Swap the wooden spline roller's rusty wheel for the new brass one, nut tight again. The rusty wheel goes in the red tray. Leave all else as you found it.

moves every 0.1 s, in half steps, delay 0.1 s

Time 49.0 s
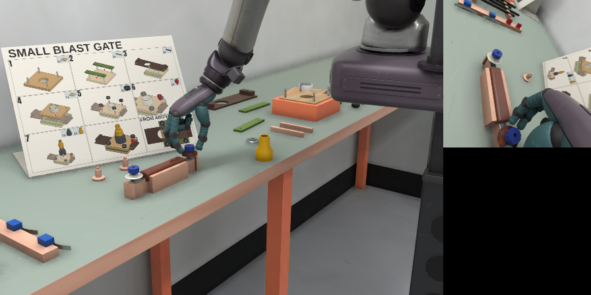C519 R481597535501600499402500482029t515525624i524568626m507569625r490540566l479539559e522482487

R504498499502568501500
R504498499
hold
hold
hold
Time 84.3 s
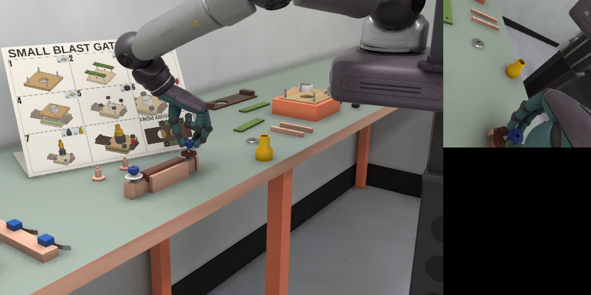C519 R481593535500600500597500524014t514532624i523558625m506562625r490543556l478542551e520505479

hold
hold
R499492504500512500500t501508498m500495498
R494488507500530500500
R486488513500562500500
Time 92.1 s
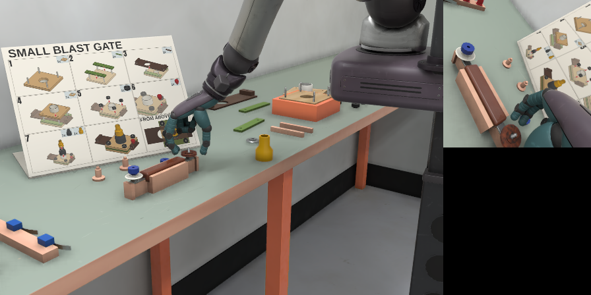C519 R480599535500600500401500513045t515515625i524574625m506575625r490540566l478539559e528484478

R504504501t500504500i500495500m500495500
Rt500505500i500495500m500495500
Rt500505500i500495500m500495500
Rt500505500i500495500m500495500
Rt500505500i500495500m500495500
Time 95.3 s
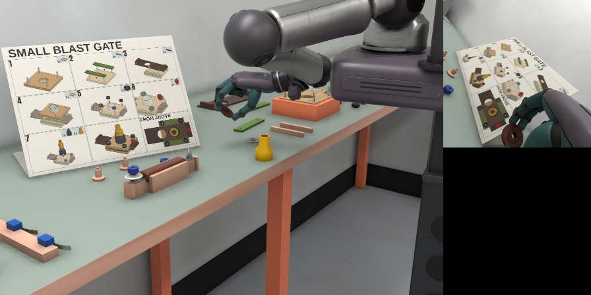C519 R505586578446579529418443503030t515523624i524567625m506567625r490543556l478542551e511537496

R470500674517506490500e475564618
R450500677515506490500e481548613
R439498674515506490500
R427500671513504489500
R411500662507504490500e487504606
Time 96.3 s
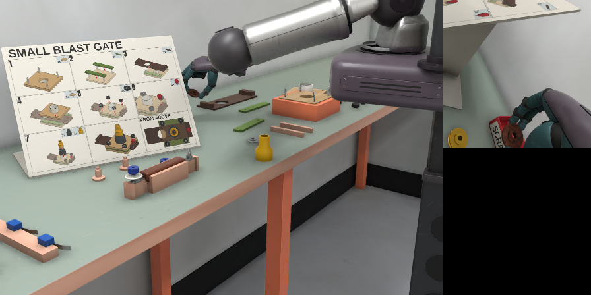C519 R477589636464589530408462503030t515523624i524567625m506567625r490543556l478542551e505544536

R405508608460500451500e522454658
R418508593465500455500
R429510582469500462500
R448520560477500471500
R466528540485500481500
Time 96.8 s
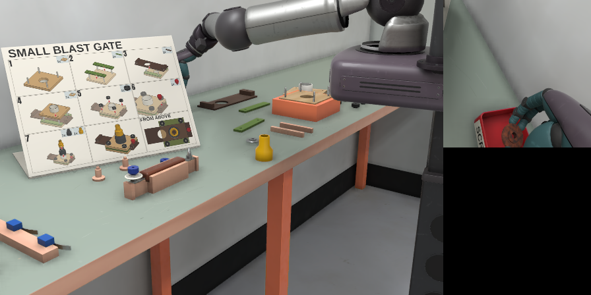C519 R460593655495600503400495508030t515523624i524567625m506567625r490543556l478542551e511535570

R482528520
hold
Rt500509498m500496499r500500499
Rt500507499i500496499m500497500
hold
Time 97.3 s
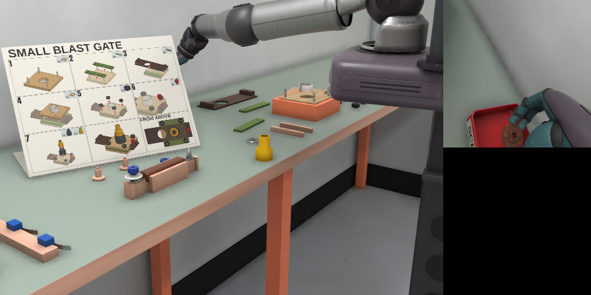C519 R458597658500600499400500508030t515523624i524567625m506567625r490543556l478542551e514535576

Rm500497499
hold
hold
hold
R501498498
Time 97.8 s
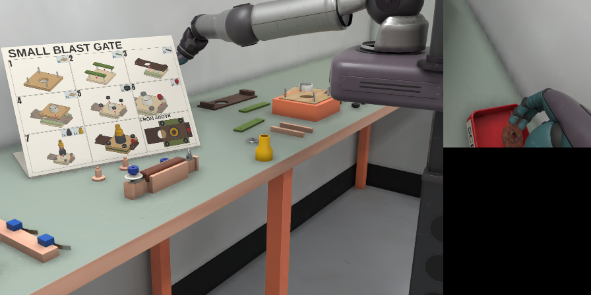C519 R457597658499600500400500508030t515522624i524567625m507568625r490543556l478542551e514535576

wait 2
R503508497
R503520497
R504536495
R503548497
R502550499
R502544499
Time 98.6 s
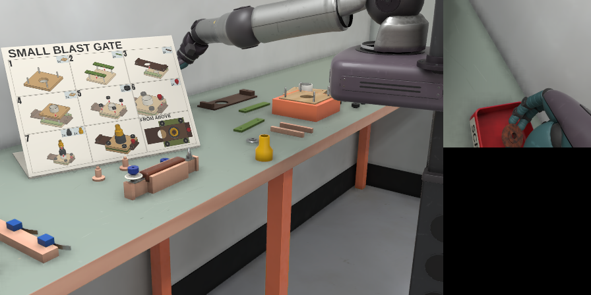C519 R457602657500600500400500508030t515522624i524567625m507568625r490543556l478542551e515537577

R502534499
R502524499
hold
Rt502508499i499497499r500500501
hold
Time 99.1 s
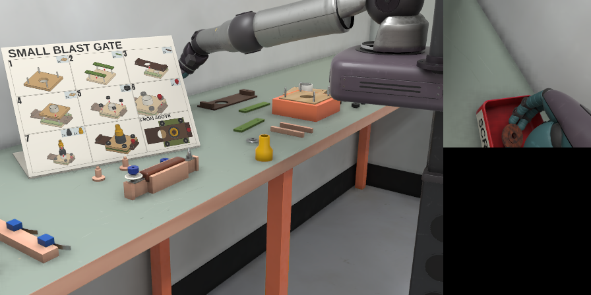C519 R458608657500600500400500508030t515522624i524567625m507568625r490543556l478542551e516539578

hold
Rt500504499i500498499m500498499
Rt499500500i500499500m500499500r500500499
Rt499497500i500502500m500502500
Rt499496500i500504500m500504500
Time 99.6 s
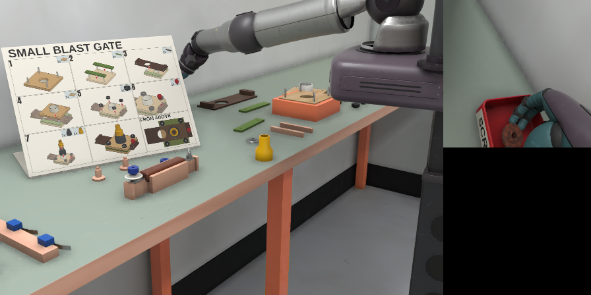C519 R457608657500600500400500508032t516522624i524568625m507568625r490543556l478542551e516539578

Rt500495500i500505500m500505500
hold
Rt500497500
Rt500498500
R502492499t500498500
R502478499
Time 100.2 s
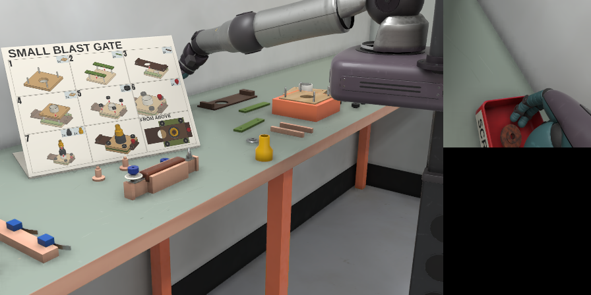C519 R457608657500600500400500508042t515517624i524573625m507573625r490543556l478542551e516539578

R502454499t500499500i500501500m500502500r500500501l500500501
R502424499t500502500r500500503l500498504e487476488
R514410479500502500500t500503500m500501500r500499503l500499503e470472460
R533416443r500498506l501498505
R550438402r500500504l501500503
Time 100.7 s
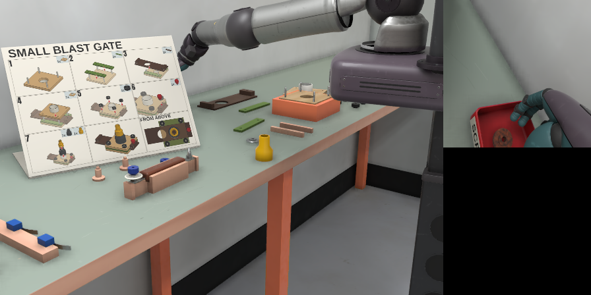C519 R458598656499600500400499509042t515518624i524574625m507575625r490542559l478540554e512535572

R567462373500502500500i500501500r500500504l500500503
R571482364r500500502l500500502e455512348
R572494371498504499500r500500502e470518363
R561502393r500500502l501500501e483520389
R547506420499502498500r500500502l501500501
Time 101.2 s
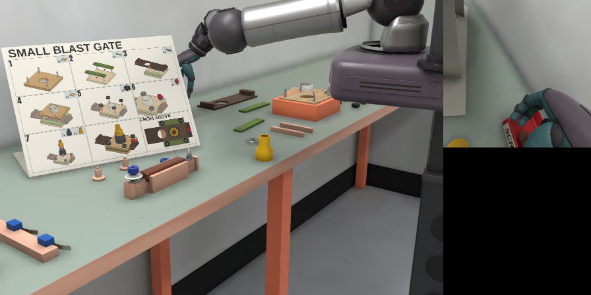C519 R470591634499600500401499511042t515518624i524575625m507575625r490541564l478540558e504537545

R531506450
R518506472r500499501l500499501
R510504488
hold
hold
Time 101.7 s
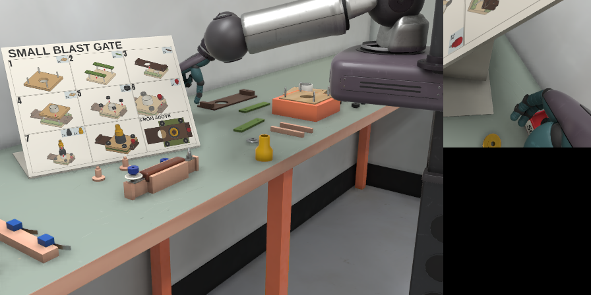C519 R474592626500600500401500511042t515518624i524575625m507575625r490541566l479539559e503538539

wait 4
R502500501
hold
hold
Rt500499500i500501501
Rt500493501i498509502m499490495
Rt499482501i495520501m498477480
Rt500474499i495526498m499471461
Rt500476498i494521497m501480456
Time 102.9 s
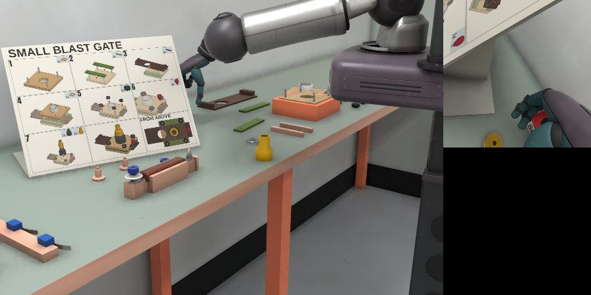C519 R474593626500600500401500511048t515511625i522585627m505564619r490541566l478539559e503538539

Ri495512497m501492471
hold
Rm500500496
hold
hold
hold
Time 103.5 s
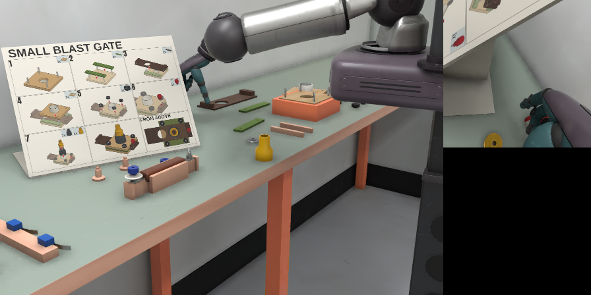C519 R474593626500600500401500511072t515488623i515606624m506544574r490541566l478539559e503538539

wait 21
R504512501t500513502i500487502
R504530501t500516501i500483500
R504558501t500514499i500485497
R504578501t500509494i500488488e511540505
R502586501t501510488i501488484e513544506
R504582501t501511484i501493488e513542504
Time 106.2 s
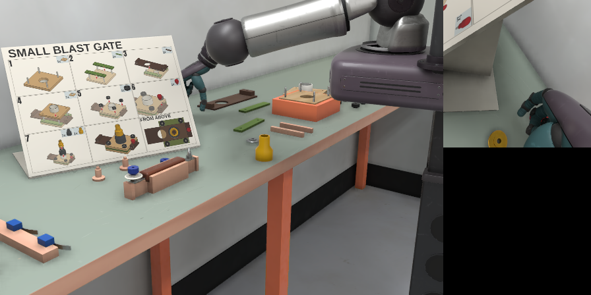C519 R475601626500600499401500511043t515506621i515583618m506544574r490541566l478539559e504543540

R502566501t500505491i501497493e511532505
R504552501t499503495i499501500e510524503
R502536501t499502500i500498500m500500499e508518502
R502524499t500502497i500499499m501500500
Rt500501501i500498499
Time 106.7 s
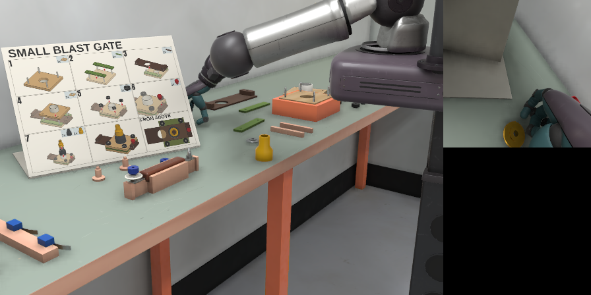C519 R475612626500600500401500511031t515515609i516578609m506544574r490541566l478539559e506547540

Rt500503500i500496498m500500498r500500498l501501498
R500504500t501500499i500501500m499500500r499500500l501500500
Rr500500501l500500501
R500504500t501500498
Rt501500499i500501500m500500501
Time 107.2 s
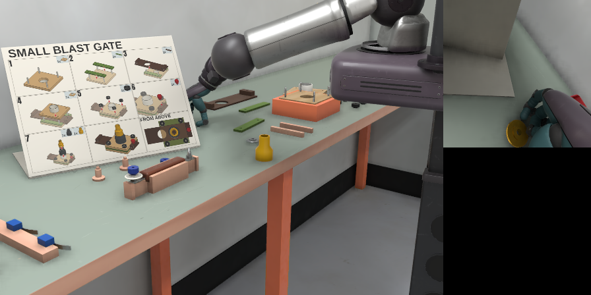C519 R475614626500600500401500511029t515516607i516577607m506544573r490540566l479539559e506548540

Rt501505499i500495500
R502502499t501505500
R502504499
R504506499t500503500i500495500
hold
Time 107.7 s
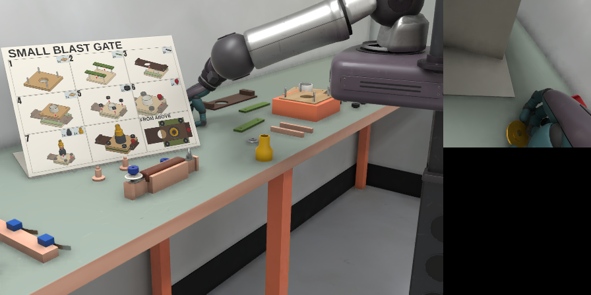C519 R474614626500600500401500511022t517521606i517573607m506544574r490540566l478539560e506548540

Ri500496501
R502508501t500497501i500498501
Rt500501500i500498500m500500499r500500499l501500499
Rt500505499i501495498m500500497r500500497l501500497
R504506499t500508498i501493497
Ri501493498m501500497r500500497l501500497
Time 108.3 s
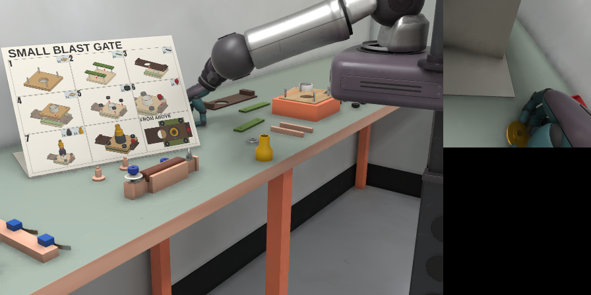C519 R474614626500600500401500511019t517522606i517569606m506544573r490541565l479539559e506548540

Rt500508499i501491498m501500497r500500497l501500497
Rt501508499m500500497
Rm500500497r500500497l500500498
Rm500500497r499500497l500500498
hold
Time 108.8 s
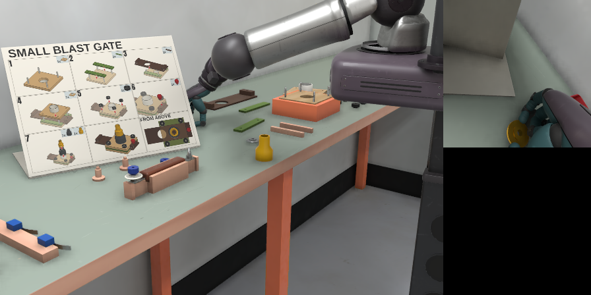C519 R475614626500600500401500511017t517524606i517568606m506544568r491540560l479539554e506548540

Rm500500497r500501497l500501498
hold
hold
R502494501m500501498r499501499l500501499
R502488501
R502470501
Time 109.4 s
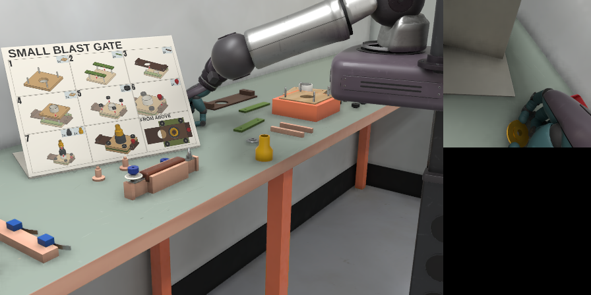C519 R475614626500600500401500511017t517524606i517568607m506545563r490542557l479541551e506547540

R502454499r500501499l500501499
R502442499
R502442499e493478496
R502458501
R502474501
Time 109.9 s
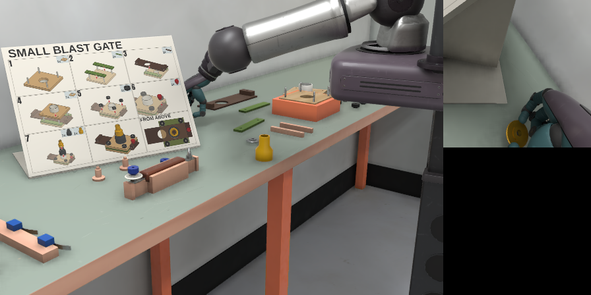C519 R475605626500600500401500511017t517524607i517568607m506545563r490542556l478542551e505543539

hold
hold
hold
hold
R504482499
R510464494501500502500
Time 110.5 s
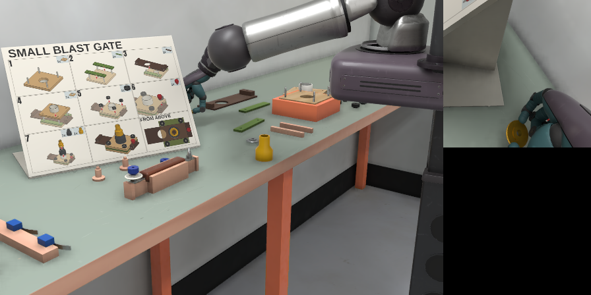C519 R475603626500600500401500511017t517524607i517568607m506545563r490542556l478542551e505543539

R531444471511500513500
R560434442520500526500e496494418
R592442408530502542500e506512381
R618458382539502554500e519528360
R633470367543502560500e529530361
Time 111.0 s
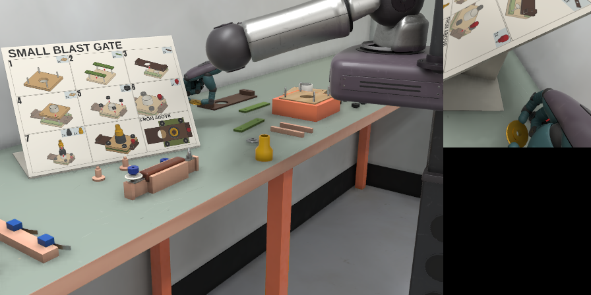C519 R483594617486599509402485511017t517524607i517568607m506545563r490542556l478542551e504541530

R634478357545502560500e531512376
R606480345534500555500
R567484334520498547500
R513490329502496532500
R471498328486494513500
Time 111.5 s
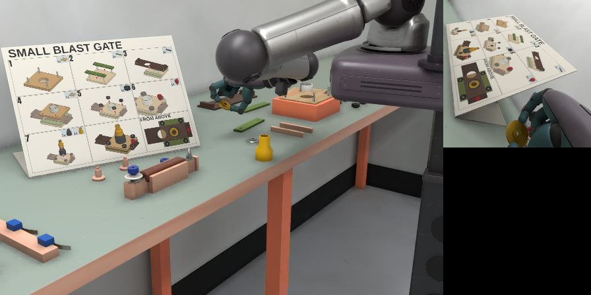C519 R501589587450581530416446504017t517524607i517568607m506545563r490542556l478542551e510539500

R441506332474496489500
R428512334466496466500
R424516340465498447500
R427516345466500435500e590276423
R432516356469500431500e580286466
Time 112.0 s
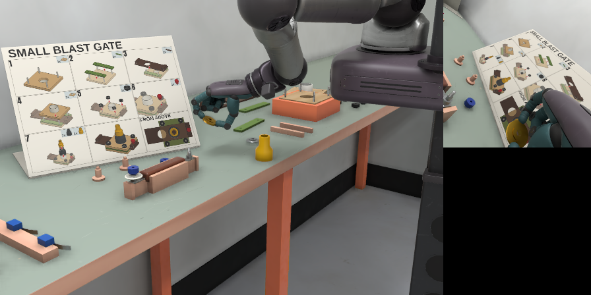C519 R489592558462592515409461511017t517524607i517568607m506545563r490542556l478542551e518514480

R440512373475500435500e562312509
R453516408483498450500e534370528
R467518441489498466500e513426529
R481516470495498480500e501468519
Re497488510
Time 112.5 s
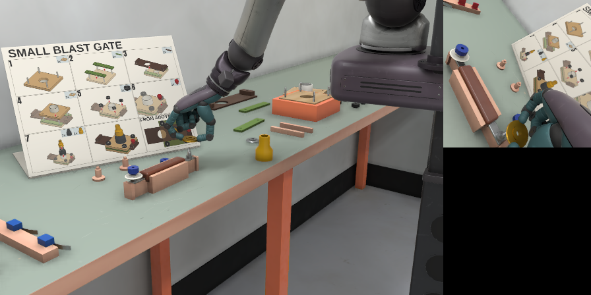C519 R480596536498600500401498513017t517524607i517568607m506545563r490542556l478542551e529482479

R499504496
hold
hold
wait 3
R504502501
R504506501
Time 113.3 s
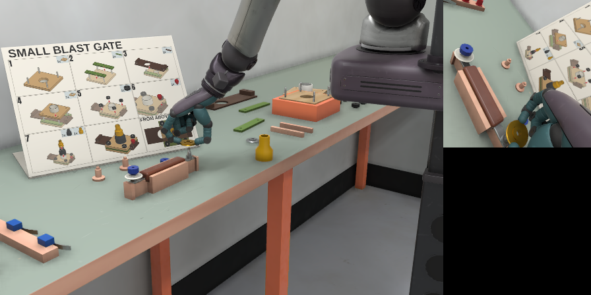C519 R480597536500600500401500513017t517524607i517568607m506545563r490542556l478542551e528481479

R504510501
R504512501
R504512501
R504514501
R502514501t499507497r500501500
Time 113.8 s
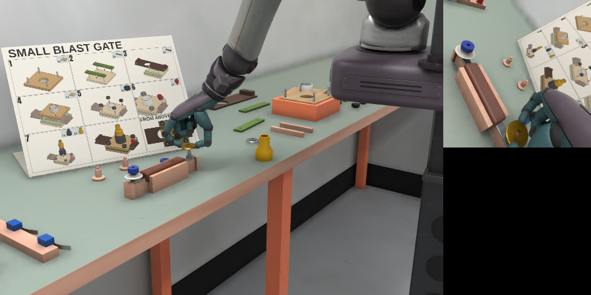C519 R480599536500600500401500513017t517524607i517568607m506545563r490542556l478542551e527483479

R502514501
R502514501
R502514501
R502514501
R502496501
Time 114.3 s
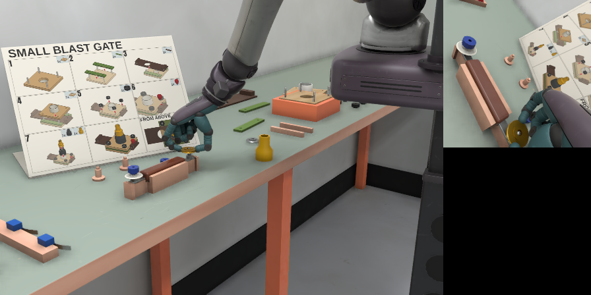C519 R480602536500600500401500513017t516525606i517568607m506545563r490543556l478542550e526486479

R502494501
hold
hold
hold
hold
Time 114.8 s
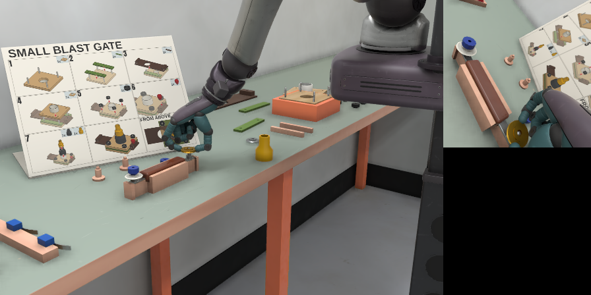C519 R480601536500600500401500513017t516525606i517568607m506545563r490543556l478542550e526485479

R504500501
R504502499
R504506499
R502510499
R502514499
R502498501
hold
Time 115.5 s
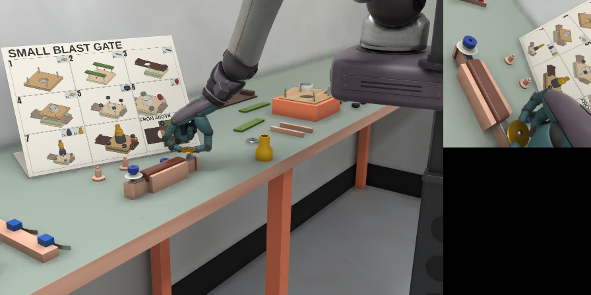C519 R480602535500600500401500513017t516525605i517569607m506545563r490543556l478542550e526486479

hold
hold
hold
hold
hold
R504502499
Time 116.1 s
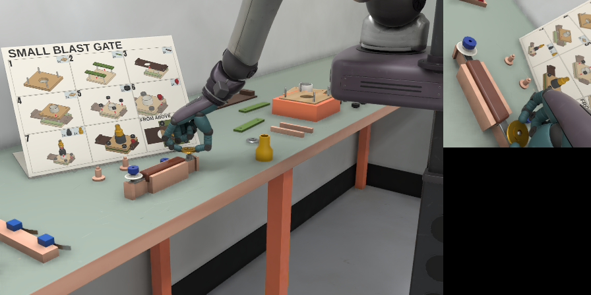C519 R480602535500600500401500513017t516525606i517569607m506545563r490543556l478542550e526485479

R504506499
R504510499
R502514499
R502498501
Rt502506498
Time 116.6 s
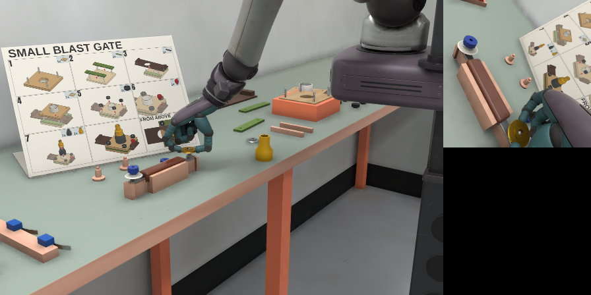C519 R480602535500600500401500513017t516525605i517569607m506545563r490543556l478542550e526486479

hold
hold
hold
hold
hold
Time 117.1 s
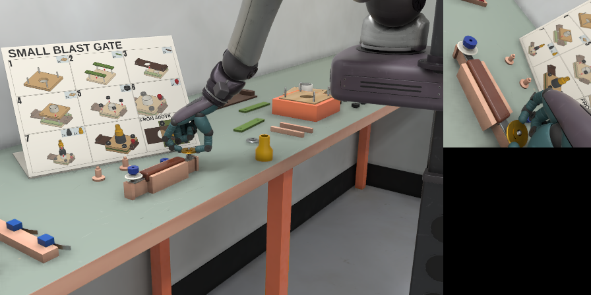C519 R480602535500600500401500513017t517525606i517568607m506545563r490543556l478542550e526485479

R502500499
R502504499
R502506499
R502508501
R502508501
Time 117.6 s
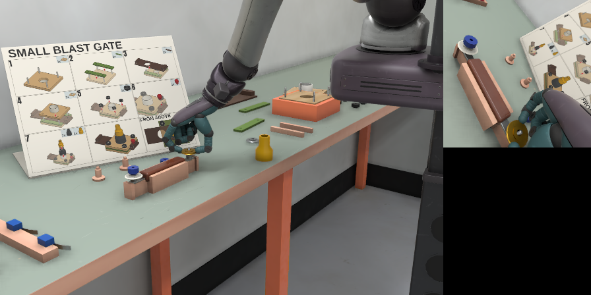C519 R480603535500600500401500513017t517525606i517568607m506545563r490543556l478542550e526486479

R502508501
R502506501
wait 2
Ri501492497
Rt500502499i501497499
Rt500499500i500501500
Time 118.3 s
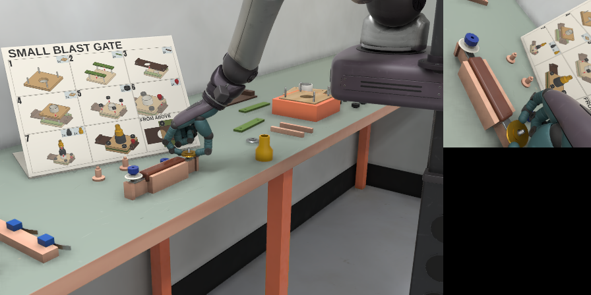C519 R480604535500600500401500513017t517525606i517568607m506545563r490543556l478542550e525487479

Rt500497500i500503500
Rt499495500i499504500
Rt497492501i499508500m500499504r500498503l500499503
Rt499493501i499506500m500498507r500497504
Rt500497501m500498508r500498507l501498506
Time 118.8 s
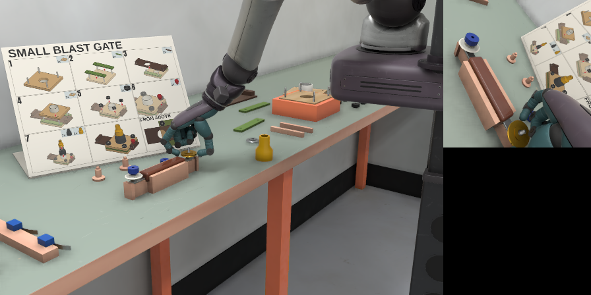C519 R480604535500600500401500513029t515517607i516577607m506544567r490541558l478541553e525488479

Rm500500506l500499503
Rm500501504r500500504
Rm500501503r500500502l500500502
R504488501r500500502
R504476501r500500502
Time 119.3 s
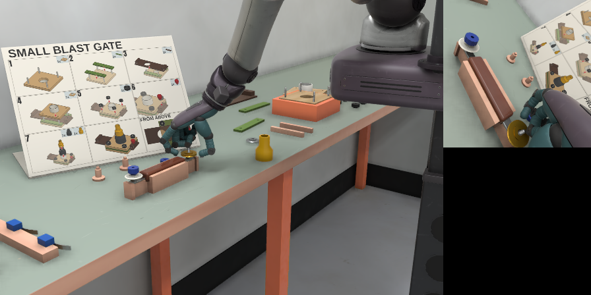C519 R480604535500600500401500513029t516516607i516577607m506544574r490540565l478540557e525487479

R501450502500498500500l500500502e518450509
R499426504500494500500e526426520
R484428512500470500500l501500501e505434541
R470448527500442500500e470466564
R454474537500418500500l501499501e439504583
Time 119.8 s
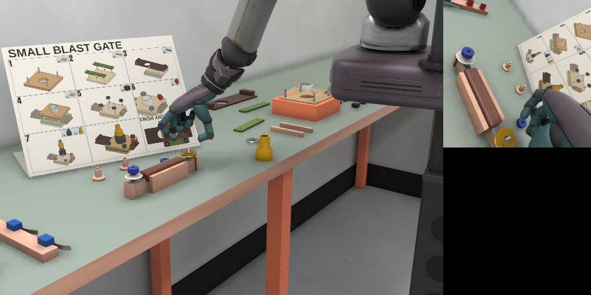C519 R478593536500600500400500502029t516516607i516577607m506544574r490540566l479540559e527477484

R448488546500406500500e425528591
R450496544500406500500e427540592
R455496543500410500500e434544585
R466498534499426502500e449540571
R474498526499442502500
